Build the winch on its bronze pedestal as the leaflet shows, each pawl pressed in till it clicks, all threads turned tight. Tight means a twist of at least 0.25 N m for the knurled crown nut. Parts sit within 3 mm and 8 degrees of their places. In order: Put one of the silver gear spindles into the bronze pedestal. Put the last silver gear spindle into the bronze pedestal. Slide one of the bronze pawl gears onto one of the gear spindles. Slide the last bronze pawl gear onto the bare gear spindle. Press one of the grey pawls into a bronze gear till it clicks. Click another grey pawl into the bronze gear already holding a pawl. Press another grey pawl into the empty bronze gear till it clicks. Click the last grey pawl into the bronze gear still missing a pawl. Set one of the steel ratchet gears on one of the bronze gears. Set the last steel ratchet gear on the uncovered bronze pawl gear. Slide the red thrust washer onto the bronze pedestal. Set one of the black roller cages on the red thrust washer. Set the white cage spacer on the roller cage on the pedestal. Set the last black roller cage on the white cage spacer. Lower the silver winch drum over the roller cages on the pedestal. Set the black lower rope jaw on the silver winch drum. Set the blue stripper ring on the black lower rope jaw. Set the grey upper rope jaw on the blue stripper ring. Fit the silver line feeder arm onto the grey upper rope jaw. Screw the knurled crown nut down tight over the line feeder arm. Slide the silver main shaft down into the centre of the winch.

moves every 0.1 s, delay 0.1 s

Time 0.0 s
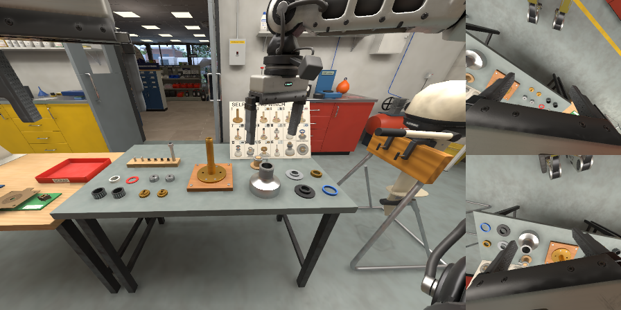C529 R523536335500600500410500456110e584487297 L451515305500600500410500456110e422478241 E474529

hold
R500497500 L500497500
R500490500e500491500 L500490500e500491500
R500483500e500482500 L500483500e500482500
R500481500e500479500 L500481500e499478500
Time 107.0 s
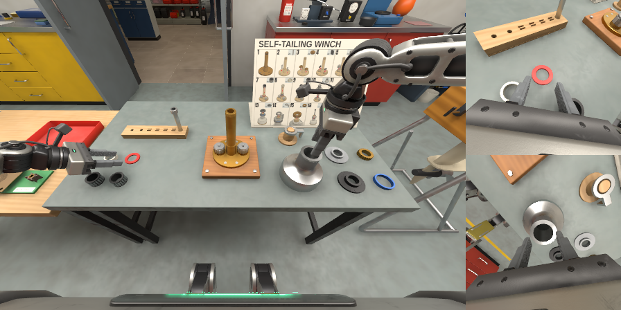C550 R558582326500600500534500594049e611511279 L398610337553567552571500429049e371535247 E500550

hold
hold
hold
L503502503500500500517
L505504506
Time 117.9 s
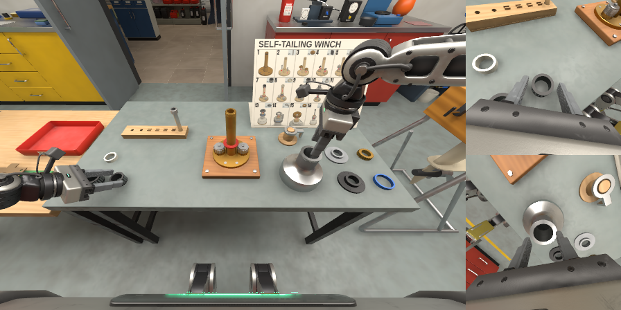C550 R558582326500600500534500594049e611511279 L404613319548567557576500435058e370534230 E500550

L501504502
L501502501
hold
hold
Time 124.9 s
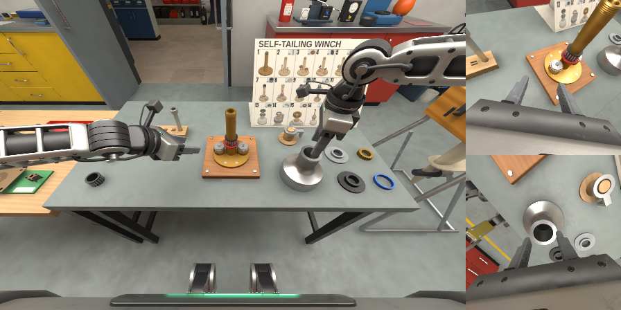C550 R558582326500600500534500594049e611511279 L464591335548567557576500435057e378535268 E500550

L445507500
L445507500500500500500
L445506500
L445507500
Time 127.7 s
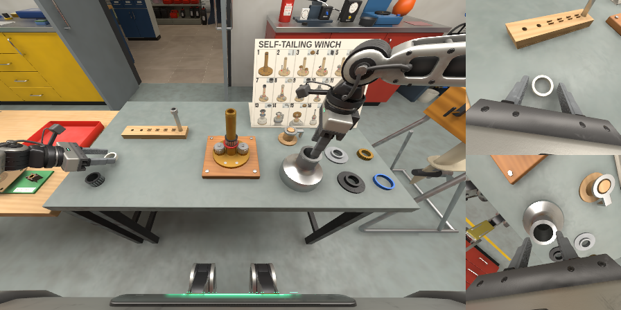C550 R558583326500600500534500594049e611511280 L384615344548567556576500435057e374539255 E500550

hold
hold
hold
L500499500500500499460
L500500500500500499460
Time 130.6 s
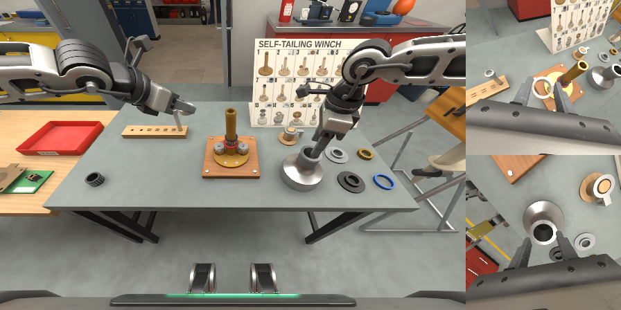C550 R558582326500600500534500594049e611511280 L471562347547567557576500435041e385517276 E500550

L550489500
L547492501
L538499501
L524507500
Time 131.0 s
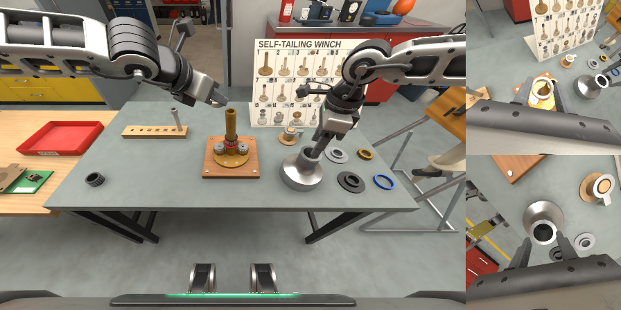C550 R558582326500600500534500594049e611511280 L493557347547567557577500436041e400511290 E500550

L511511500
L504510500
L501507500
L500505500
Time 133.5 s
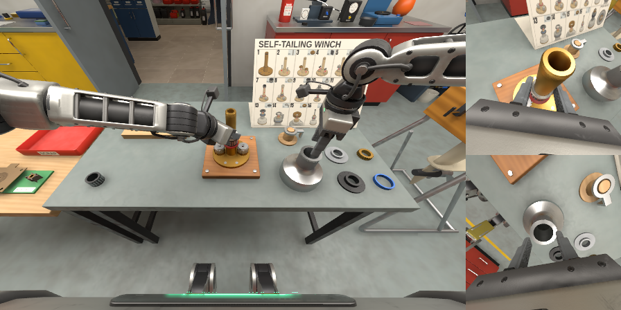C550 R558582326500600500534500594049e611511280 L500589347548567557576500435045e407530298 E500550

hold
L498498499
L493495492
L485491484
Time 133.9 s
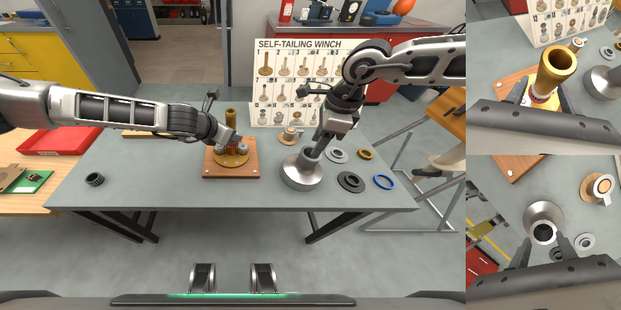C550 R558582326500600500534500594049e611511280 L499589347548568556576500435058e407530298 E500550

L474488476e471493480
L464489472e465491472
L457495476e460495464
L452501482500500500500e461499458
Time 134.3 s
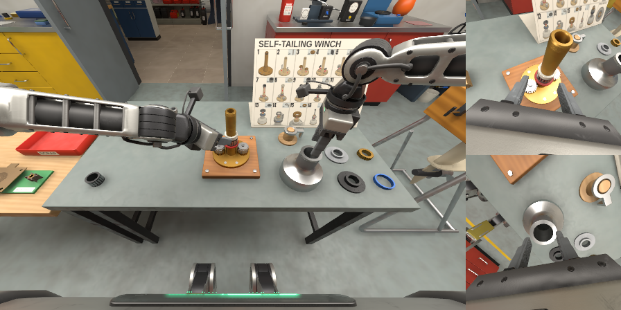C550 R558582326500600500534500594049e611511279 L489585338547567557576500436058e395527289 E500550

L450505486e462499453
L449506487e466499449
L449507488e471499447
L449508489e476505445
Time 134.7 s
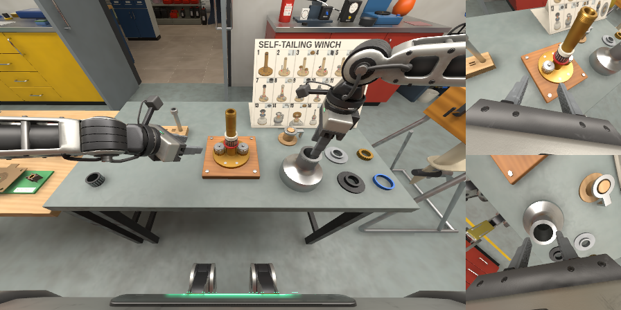C550 R558583326500600500534500594049e611511280 L467586331548567557577500436058e379527269 E500550

L449508489e481511444
L449508489500500500500
L449507489
L448507489
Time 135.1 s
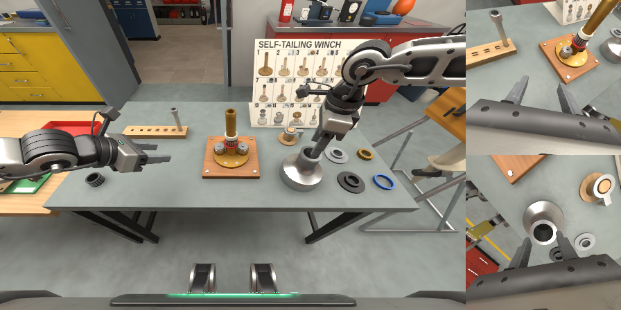C550 R558583326500600500534500594049e611511280 L442590325548567557577500436058e370532239 E500550

L449507489
L449507489
L449507489
L449507489e505510472
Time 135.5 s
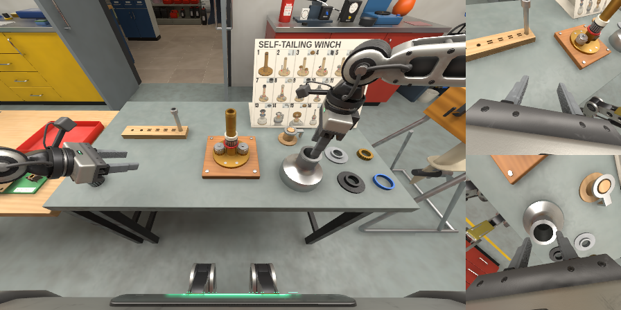C550 R558583326500600500534500594049e611511280 L419593320548567557577500436058e371534222 E500550

L450507489
L450507489
L449507488
L450507489
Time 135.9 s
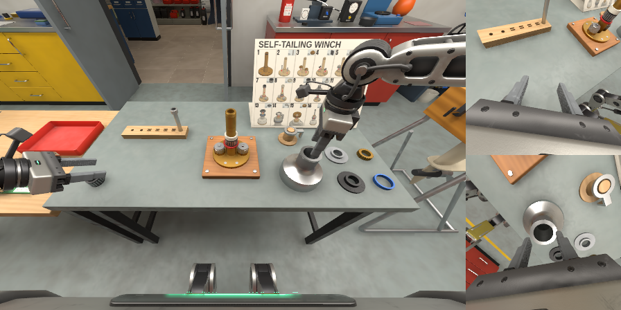C550 R558583326500600500534500594049e611511280 L399595315548567557577500436058e373537215 E500550

L455509491e501506499
L463510494e500507503
L477513498e499503506
L490516502e497497511
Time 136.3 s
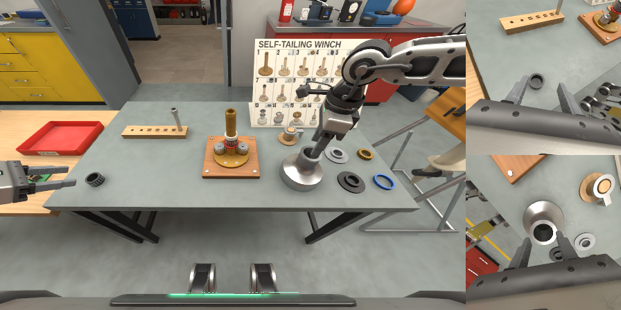C550 R558582326500600500534500594049e611511280 L379599311548567557576500435058e373540215 E500550

L498514504e497494510
L501510503e498496507
L502505502e498496506
L502502502e499496503
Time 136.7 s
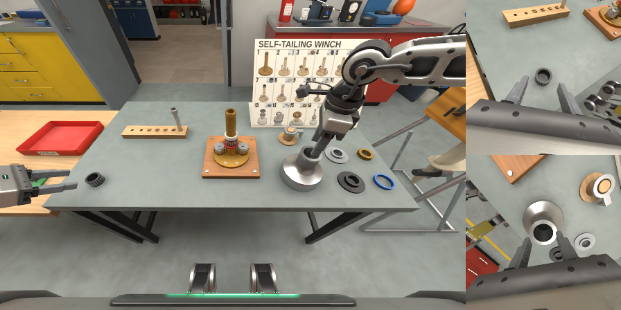C550 R558583326500600500534500594049e611511279 L377604312548567557576500435058e372539218 E500550

L501502501e500497500
hold
hold
hold
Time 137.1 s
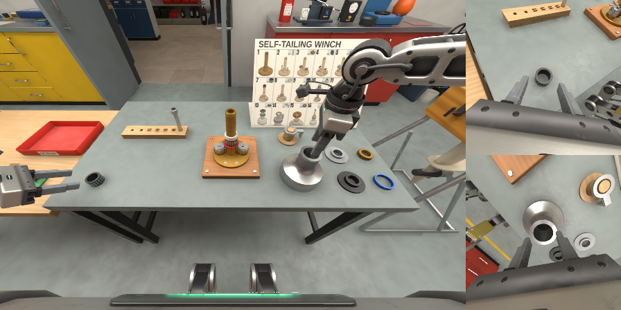C550 R558582326500600500534500594049e611511280 L378605313548567557576500436058e372537219 E500550

L506505506
L511511511e497494516
L511515513e496490522
L509516511e497492522
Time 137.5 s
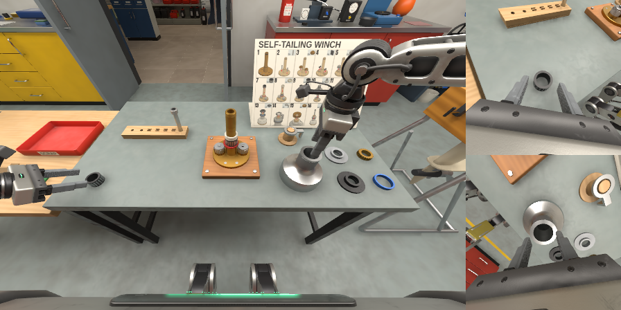C550 R558583326500600500534500594049e611512279 L381608316548567557576500435058e371537223 E500550

L508513509e498495518
L506510507
L503507504
L502505502
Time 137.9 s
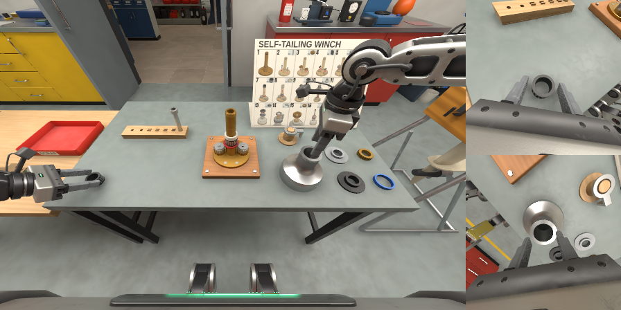C550 R558582326500600500534500594049e611511279 L384614320548567557576500435058e370534232 E500550

hold
hold
hold
L500500500500500500460
L500500500500500500460
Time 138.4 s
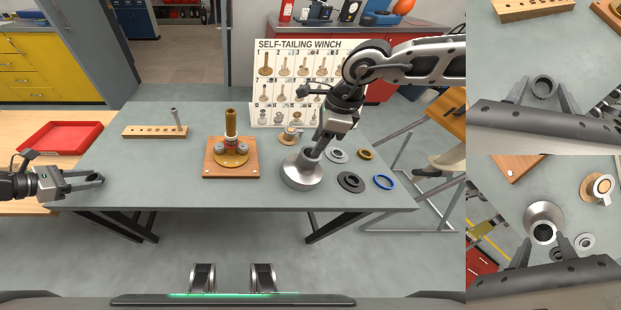C550 R558582326500600500534500594049e611511280 L384615320548567557576500436058e370534233 E500550

L500500500500500500460
L500500500500500500490
L501493500500500500490
L502482500500500500490
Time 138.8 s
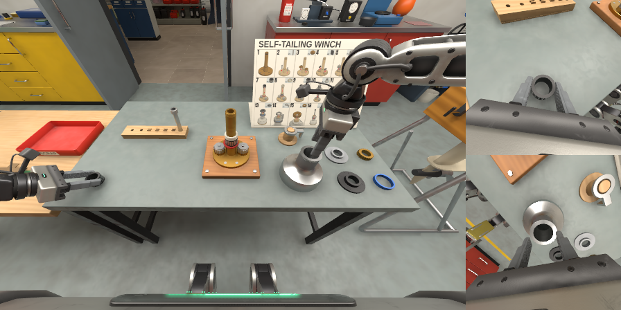C550 R558582326500600500534500594049e611511280 L384614320548567557576500436042e370534233 E500550

L507471502e500498484
L518465504e500496484
L530466507
L540471510
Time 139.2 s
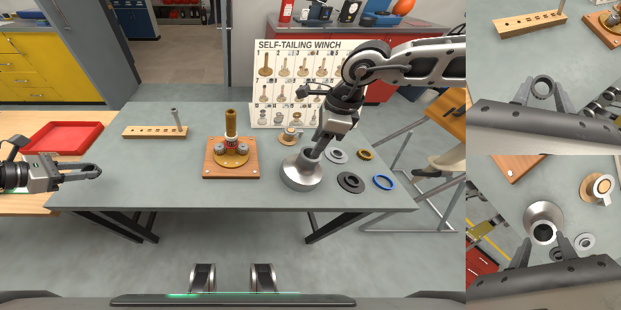C550 R558583326500600500534500594049e611511280 L390602321547567557577500436042e370533226 E500550

L546475511
L548477511
L548476511
L548476511
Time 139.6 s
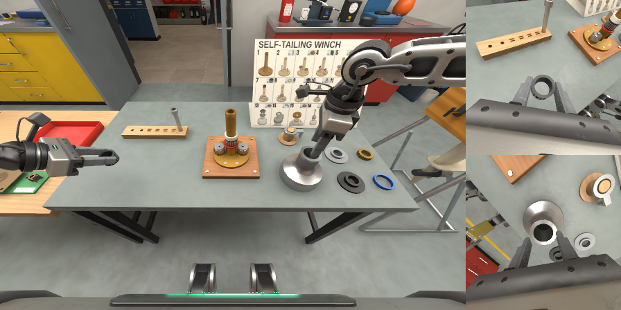C550 R558583326500600500534500594049e611511280 L410591326547567557576500435042e370531227 E500550

L548476511
L548476512
L548476512500500499500
L547476511
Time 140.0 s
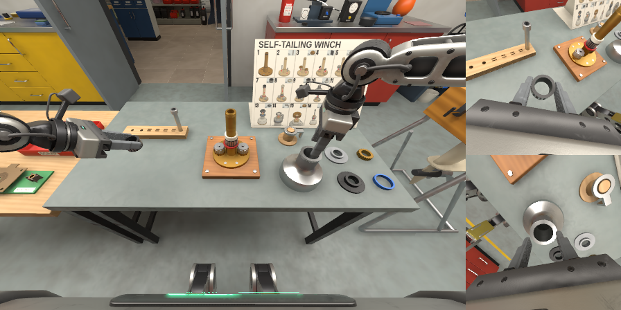C550 R558583326500600500534500594049e611511280 L431580331548567557576500435042e370531236 E500550

L547476511
Re500501500 L548476511e509493542
L548477511
L547476511
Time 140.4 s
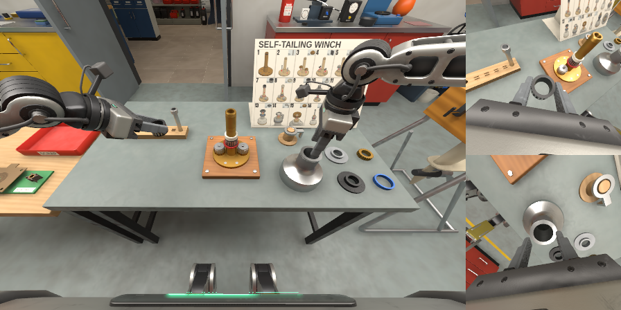C550 R558582326500600500534500594049e611511280 L452570336548567557576500435042e373529253 E500550

L548477511
L549479512
L550482512
L550485512e534486542
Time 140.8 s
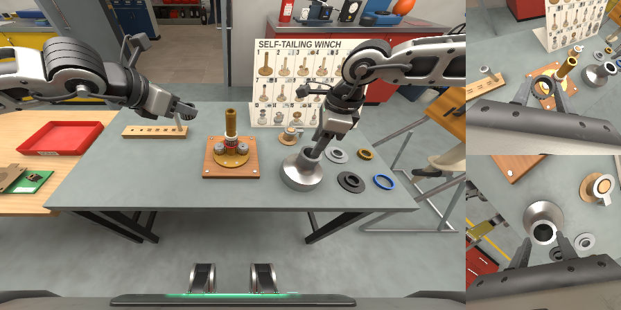C550 R558582326500600500534500594049e611511280 L473560341548567557576500435042e382525273 E500550

L549488511
L547491511
L539497509
L525507505
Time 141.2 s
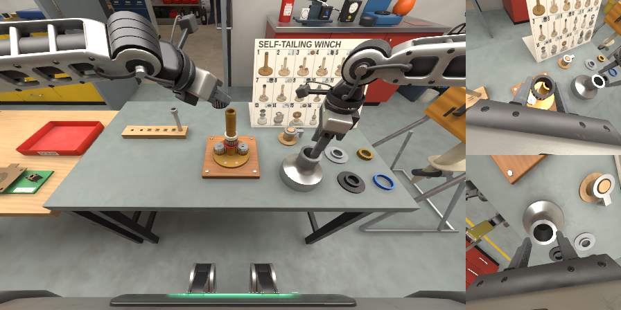C550 R558582326500600500534500594049e611511280 L494556346548567557576500435042e398520291 E500550

L512511502
L504510501
L501507500
L500505500
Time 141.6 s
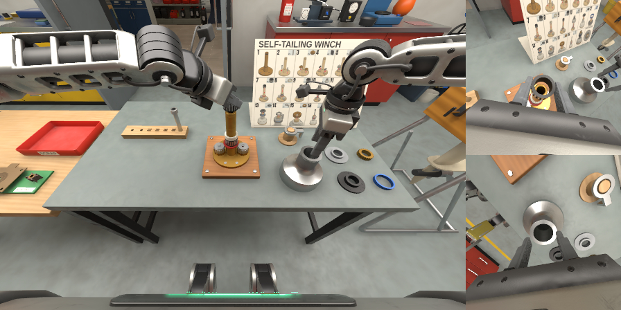C550 R558582326500600500534500594049e611511280 L499560347548567557576500436042e404522295 E500550

hold
hold
hold
R500503500500500500529 L500504500
R500506500 L500509500
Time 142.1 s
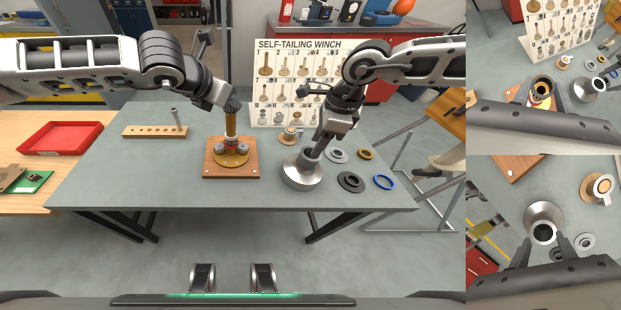C550 R558582326500600500534500594049e611511280 L499561347548567557576500435042e404523295 E500550

R500507500 L500518500e501506501
R500506500 L500526500
R500507500 L500535500
R500508500 L499539500
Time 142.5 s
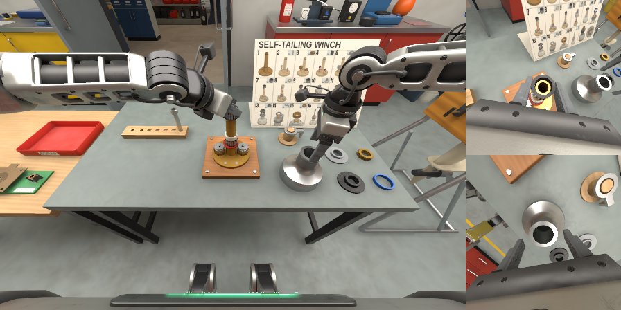C550 R558585326500600500534500594078e611513280 L499568347548567557576500435042e404526296 E500550

R499512500 L500533500
R499515500 L500523500
R500515500 L500514500e503506501
R501512500 L500508500e502500501
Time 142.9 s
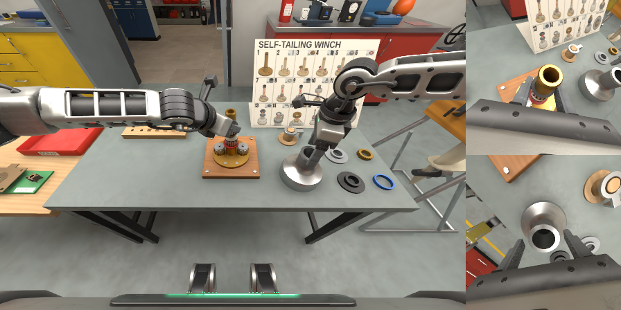C550 R558590326500600500534500594078e611515281 L499582347548567557576500436042e404535296 E500550

R500507499 Le500500500
R500504500
hold
hold
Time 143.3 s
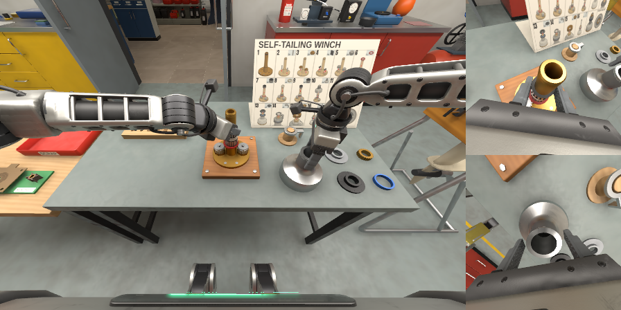C550 R558594326500600500534500594078e611516282 L499584347548567557576500435042e405536296 E500550

hold
R500500500500500500460 L500502500500500500516
R500500500500500500460
R500500500500500500460
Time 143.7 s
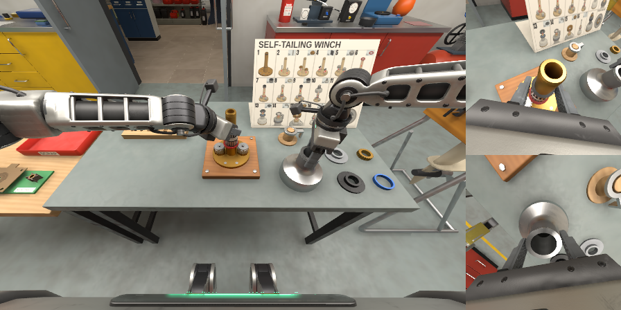C550 R558594326500600500534500594057e611516282 L499585347548567557576500435058e405536296 E500550

R500500500500500500490
R500494500500500500490 L496497495
R500483500500500500490 L489492487
R496467501 L479487482
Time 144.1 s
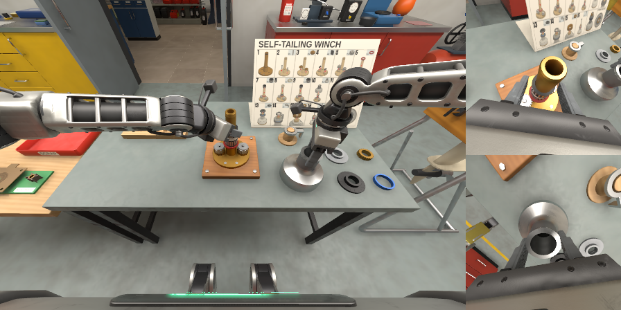C550 R558591325500600500534500594058e611515281 L497583345548567557576500435058e402535294 E500550

R492452502e496480497 L470485481
R489446503e493476498 L462486491
R486446504 L457490506
R484448505 L455493519
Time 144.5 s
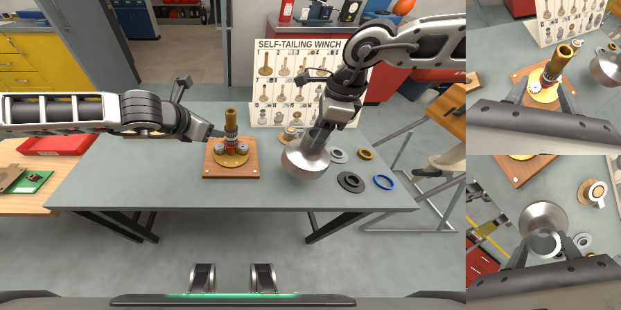C550 R555573326500600500534500594058e610508280 L484578341548567557576500435058e392532286 E500550

R484448505e494489502 L454495527e482488477
R483449505e484477503 L453495529
R481451505e478470503 L453494529
R475453508 L452495529
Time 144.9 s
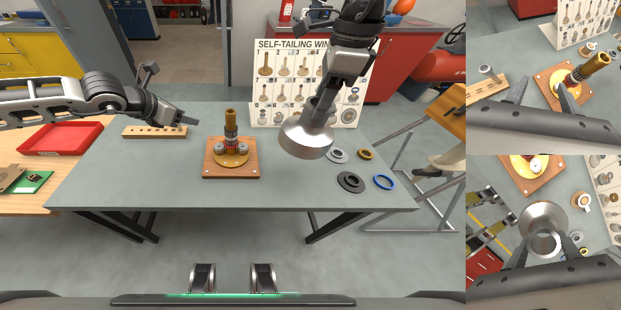C550 R547551328500600500534501594058e604500282 L464575352548567557576500435058e383527276 E500550

R467461511 L453495529
R459473514 L456496528
R454485516 L459498526
R451493518 L469502523
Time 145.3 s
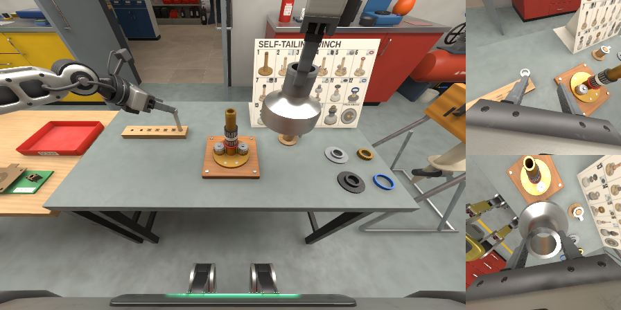C550 R532537333500600500534500594058e590491287 L444573364548567557576500435058e381528272 E500550

R451497518 L483510518
R451498518e450499514 L494514512
R452499517 L500511507
R458502515 L502507503
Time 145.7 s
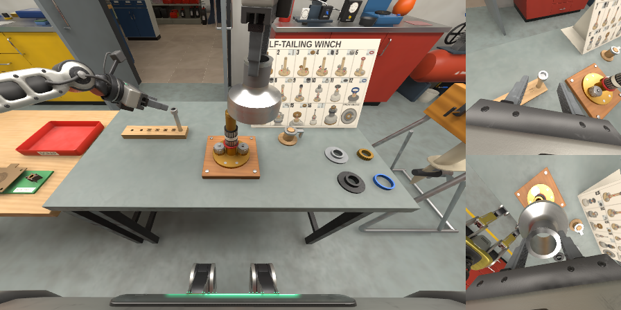C550 R510536341500600500534501594058e568490295 L437578371548567556576500435058e382531274 E500550

R469507511 L502504501
R482518507
R493533504
R499543501
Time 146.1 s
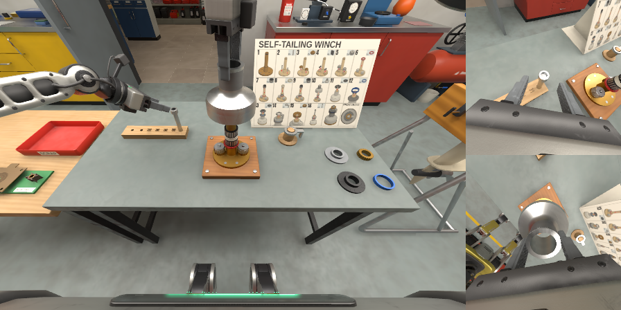C550 R498542345500600500534500594058e553494299 L438579372548567557576500435058e383531275 E500550

R501547500 L500500500
R501542500
R501532499
R501520499
